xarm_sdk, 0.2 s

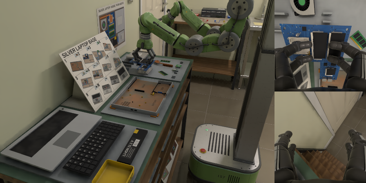R 610 -340 959, 62 -35 -70, -74 -57 -36, 126, tips 18 -74 147, 18 74 147, -18 74 147, -18 -74 147. L 573 159 869, 6 -1 -100, -100 0 -6, 34, tips 18 26 130, 18 -24 130, -18 -24 130, -18 25 131. Base. Camera 129 1441 1392, 31 -82 -47, -94 -35 -1
right.set_servo_cartesian([610.5, -340.3, 958.6, -153.1, -37.8, -69.4])
right.set_gripper_position(850)
right.move_thumb(18.4, -73.9, 146.7)
right.move_index(18.4, 73.7, 146.7)
right.move_middle(-18.4, 73.7, 146.7)
right.move_ring(-18.4, -73.7, 146.7)
left.set_servo_cartesian([572.7, 158.6, 868.9, -176.3, -0.4, -90.2])
left.set_gripper_position(229)
left.move_thumb(18.4, 25.6, 130.4)
left.move_index(18.4, -24.4, 130.3)
left.move_middle(-18.4, -24.4, 130.4)
left.move_ring(-18.4, 25.0, 130.6)
base.move(0.0, 0.0, 0.0)

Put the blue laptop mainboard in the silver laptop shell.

right.set_servo_cartesian([610.8, -340.1, 958.4, -153.1, -37.8, -69.4])
right.move_thumb(18.4, -73.8, 146.7)
right.move_index(18.4, 73.6, 146.7)
right.move_middle(-18.4, 73.6, 146.7)
right.move_ring(-18.4, -73.6, 146.7)
left.set_servo_cartesian([539.9, 219.7, 872.2, -177.4, -0.1, -90.1])
left.set_gripper_position(131)
left.move_thumb(18.4, 21.2, 128.0)
left.move_index(18.4, -16.1, 126.6)
left.move_middle(-18.4, -16.0, 126.7)
left.move_ring(-18.4, 16.6, 127.0)
base.move(0.1, -0.1, 0.0)
